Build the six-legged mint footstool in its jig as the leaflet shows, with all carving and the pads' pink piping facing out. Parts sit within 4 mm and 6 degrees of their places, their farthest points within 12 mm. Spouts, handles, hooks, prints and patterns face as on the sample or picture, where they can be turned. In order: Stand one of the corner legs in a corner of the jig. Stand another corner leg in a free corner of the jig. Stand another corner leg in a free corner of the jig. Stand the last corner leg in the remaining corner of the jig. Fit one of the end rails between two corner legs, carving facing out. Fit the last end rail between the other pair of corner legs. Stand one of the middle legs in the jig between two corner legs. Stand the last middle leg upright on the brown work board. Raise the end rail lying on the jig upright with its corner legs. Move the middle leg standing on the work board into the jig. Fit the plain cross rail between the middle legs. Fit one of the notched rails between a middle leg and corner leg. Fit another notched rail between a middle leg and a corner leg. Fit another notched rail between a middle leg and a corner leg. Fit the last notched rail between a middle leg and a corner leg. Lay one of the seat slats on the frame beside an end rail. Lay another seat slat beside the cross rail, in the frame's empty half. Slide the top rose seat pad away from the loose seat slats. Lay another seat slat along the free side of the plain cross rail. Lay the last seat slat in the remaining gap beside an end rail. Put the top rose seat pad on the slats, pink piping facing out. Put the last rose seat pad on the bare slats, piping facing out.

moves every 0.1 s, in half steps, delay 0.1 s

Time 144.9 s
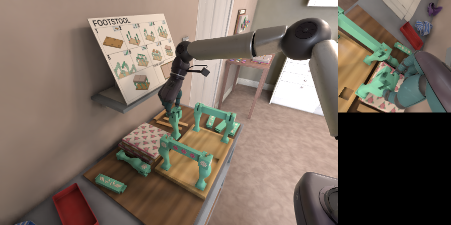C533 R505595399504598522443520420019t519524624i514570625m506545563r490543556l478542551e586520364

R552564550466494504500
R534556531472496507500
R518536513482498505500
hold
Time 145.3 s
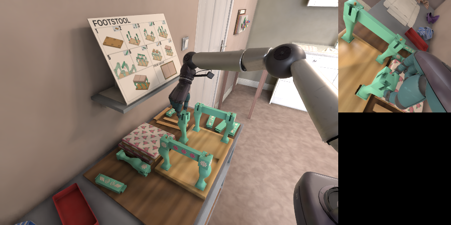C533 R517607410505600500446503416019t517524624i514570625m506545563r490543556l478542551e586536374

R501504499
hold
Rt500533488i506466487
hold
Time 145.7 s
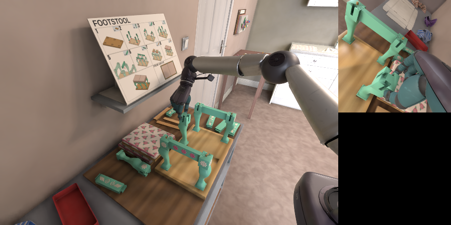C533 R517609411504600496446499416019t517524624i514570625m506545563r490543556l478542551e585540375

R503502497501496501500
R504508496500492503500
R504514496500490506500
R504518496
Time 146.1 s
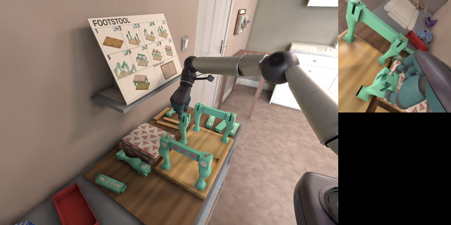C533 R518610411503600496448499415019t514524624i515570625m506545563r490543556l478542551e585541375

R503518497
R501520496500498500500
R501518496
Rt505533488
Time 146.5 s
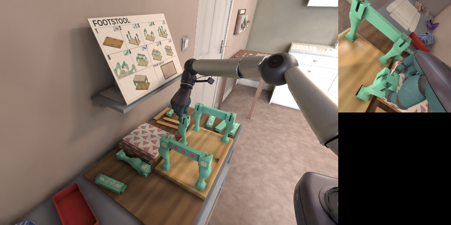C533 R518612411501600496451498413019t513524624i515571625m506545563r490543556l478542551e585542376

hold
hold
R503508500
R504498498
R503490497
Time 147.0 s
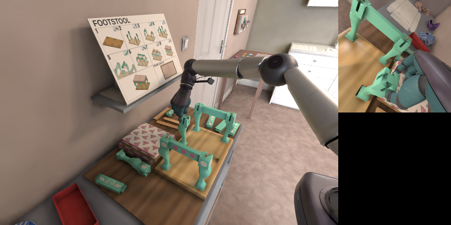C533 R518613411502600497451498413019t514524624i515571625m506545563r490543556l478542551e585542376

R503484497
hold
hold
hold
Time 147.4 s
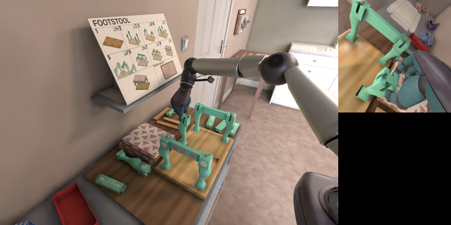C533 R518611411502600496451498413019t514524624i515570625m506545563r490543556l478542551e585541375

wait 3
R501496496
Rt505533488
hold
hold
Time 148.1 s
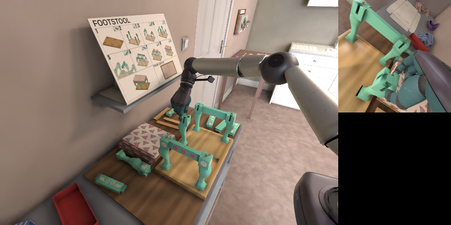C533 R518611411502600496451498413019t514524624i515570625m506545563r490543556l478542551e585541375

R501498499500506500500
R501498499497510500500
R501498499497512500500
R501498499497512500500
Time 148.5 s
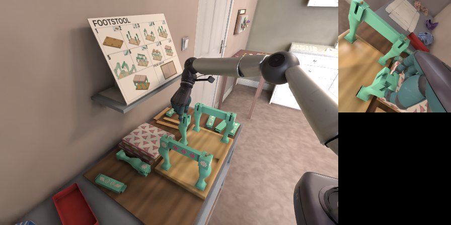C533 R518611411502600496449497414019t515524624i515570625m506545563r490543556l478542551e586541375

hold
hold
R503498497500502500500
hold
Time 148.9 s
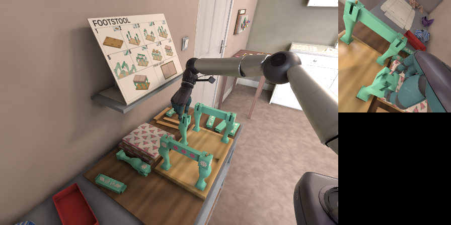C533 R518611411502600494444496417019t515524624i515570625m506545563r490543556l478542551e587540375

hold
hold
R500504497500498500500
R500512497
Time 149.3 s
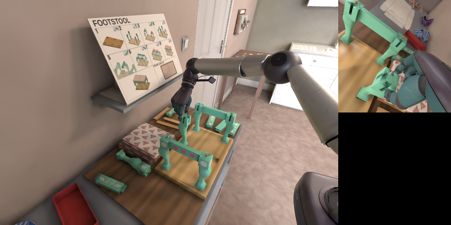C533 R518611411502600494444496417019t515524624i515570625m506545563r490543556l478542551e587540375

R500520497
R501522499500498500500
hold
hold
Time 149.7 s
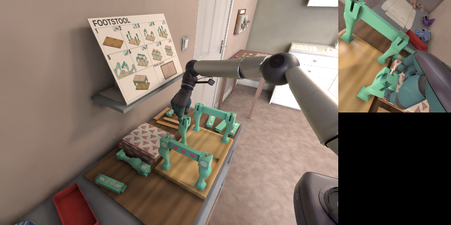C533 R518614411502600494445496417019t515524624i515570625m506545563r490543556l478542551e587542376

hold
hold
R503500497t502518495i502482495
Rt500499500i500499500
Rt500498500i500502500
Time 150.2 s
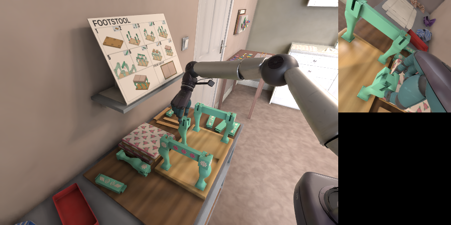C533 R518615411502600494445496416019t515524624i515570625m506545563r490543556l478542551e586543376

Rt500496500i500504500
R500500497t500491500i500509500m500499503r500499502l500499501
Ri500510500m500500506r500500504l501497503
Rt500495500i500504500m500500506r500498506l501499504
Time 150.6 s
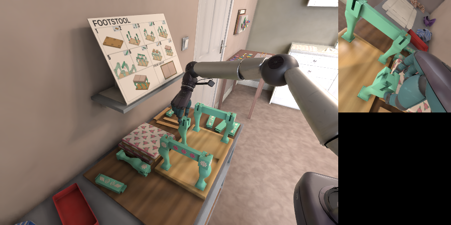C533 R518615411502600494445496416026t515519624i515575625m506544564r490543556l478542551e587543376

Rm500500506r500499503l501499506
Rt500501500m500499505r500497504
Rm500499504r500498503l500499504
Rr500499503
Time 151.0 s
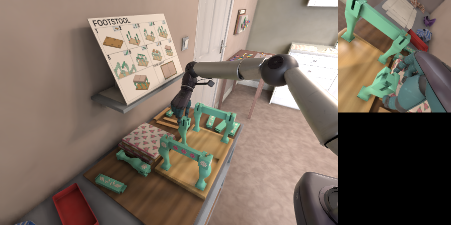C533 R518615411502600494445496416033t515514624i515580626m506544571r490541562l479540557e586543376

Rr500500502
Rm500500501
Rr500501501l501500501
R501494499
R501476499
R499454499
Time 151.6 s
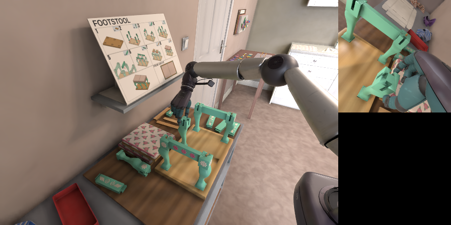C533 R518615411502600494445496416032t515514624i515580626m506543574r490540566l479539560e586543376

R499442499
R499442499
R501460499
hold
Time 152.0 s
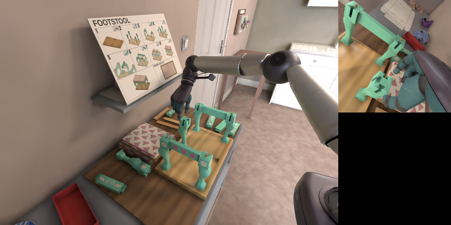C533 R518607411502600494445496416032t515514624i515580626m506543574r490540566l479539560e586540375

hold
R500496497
hold
hold
Rt500499500i501501500m500500501
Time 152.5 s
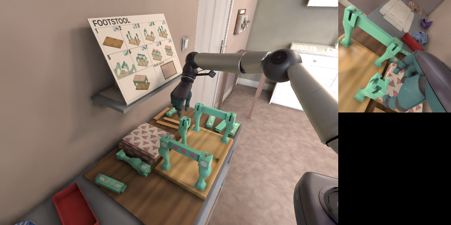C533 R518604411502600494445496416032t515514624i515580626m506543574r490540566l479539560e586539375

Rt500494501i502508501m499501511
Rt500484501i505517501m499511532
Rt500478499i506519500m499540547
Rt500480498i506517498m501559538
Ri505510498m501545520
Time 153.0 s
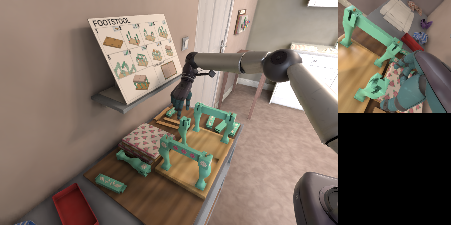C533 R518604411502600494445496416050t515504626i518592627m505547596r490540566l479539560e586539375

Rm501526502
Ri501502499m501511499
hold
hold
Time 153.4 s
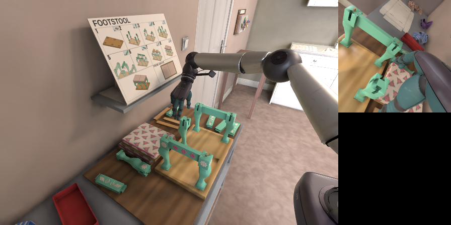C533 R518604411502600494445496416096t515488623i524605625m506602625r490540566l479539560e586539375

hold
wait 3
R492472490504500501500t500515501i500492500m500489500e505484494
R481448480510500501500t500516501i500491500m500488500e505464486
R457430458517498502500t500514500m500488500
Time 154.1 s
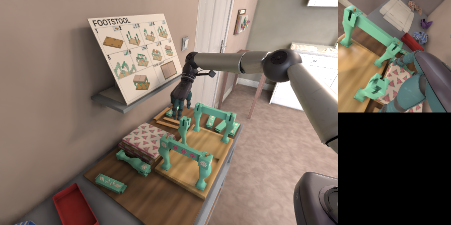C533 R517604411502600494445496416096t515491624i523601626m507604625r490540566l479539560e586538374

R435434435521498503500t500511500i501492499m500488500
R416460417524498503500t500513500i501490499m500488500
R408494411526498505500t500507500i500490500m500488500
R410530412526498505500t500505500i500490500m500494500
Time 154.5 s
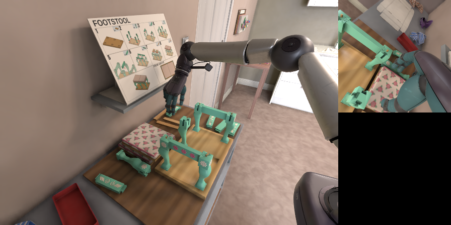C533 R508593402500600506446505416063t515509624i524587625m507587625r490540566l479539560e586527369

R414556416523498505500t500503500i500495500m500495500
R423576424520498505500i500496500m500496500
R429590430519498503500t500501500m500498500
R436600436519500503500t501511499i499493500m500494499r500500499l500500498
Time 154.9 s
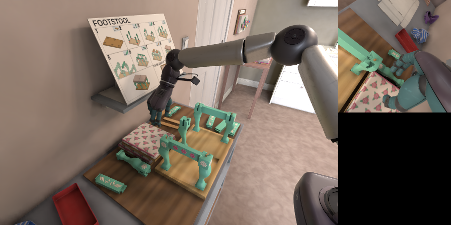C533 R492601389498598519447515417048t515515624i524578625m507579625r490540566l479539560e580522364

R442608442517500505500t500504500i500498500m500498500r499500500l500500499
R448612447516498504500t501512498i500494499m500494499r500500498l500500498
R454616453513498504500t500495501i500503500m500502501r500500501l500500501
R458618457513498504500i500503500
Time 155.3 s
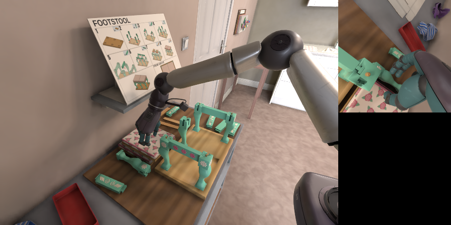C533 R482619379496596529447523419037t515522624i523574625m507574625r490540565l479539559e571526362

R463618463513500504500
R473604470511500502500
R484584480509500502500
R494552489506498503500
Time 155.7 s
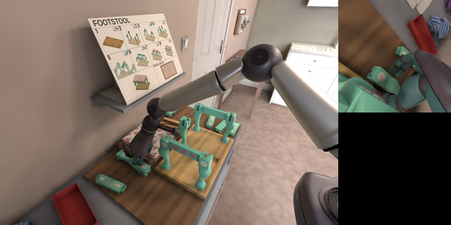C533 R475639373495593536447528420045t515517625i523577625m507577626r490540566l479539560e561534362

hold
R501508499
hold
hold
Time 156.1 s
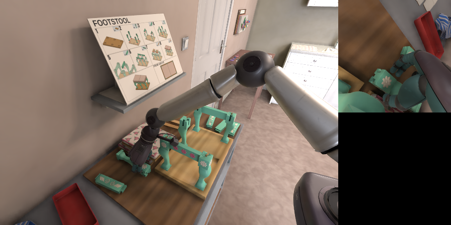C533 R474646372494592538447529420045t515517625i523577625m507577626r490540566l479539560e559537362

hold
hold
hold
R501496501
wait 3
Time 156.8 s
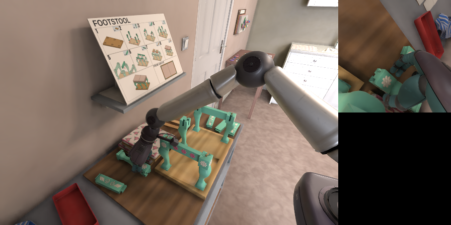C533 R474646372494592538447529420045t515517625i523577625m507577626r490540566l479539560e559537362

R501518499500502500500
R503536497
R503548497
R503546497
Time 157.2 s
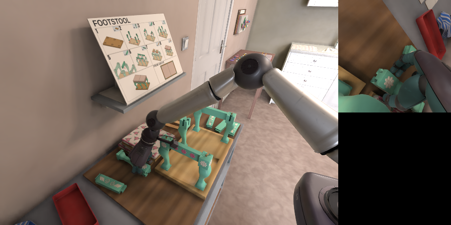C533 R474650372494592538446529421045t515517625i523577625m507577626r490540566l479539560e558539362

R503532500
R504526501t500507499i500495500m500494499
Rt502508500m500494500
Rt502508500
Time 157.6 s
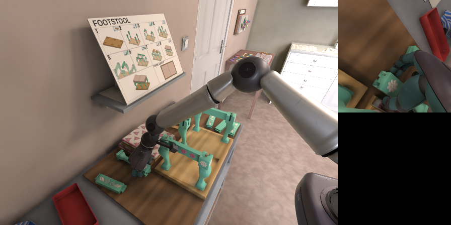C533 R474652371495592540446531422048t513511624i523574625m507574625r490540566l479539560e556541361

Rt502507500i500495500m500495500
Rm500494500
R505520507494498500500i500496500m500494500
Rt502502500i500495500m500494500
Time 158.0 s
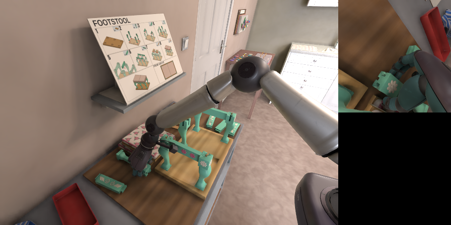C533 R474652371495591540446532422042t513511624i523569625m507568625r490540566l479539560e556541361

Rm500494499
Ri500495500m500497499
Ri500495500m500500499
Ri500495500m500501500
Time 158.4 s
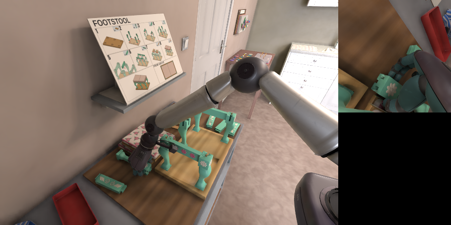C533 R474653371496591540447532422040t512508624i523564625m507562625r490540566l479539560e555541361

Rt504505501i500495500
Ri500495500
Ri500495500
Rt505512500i500497499m500497499
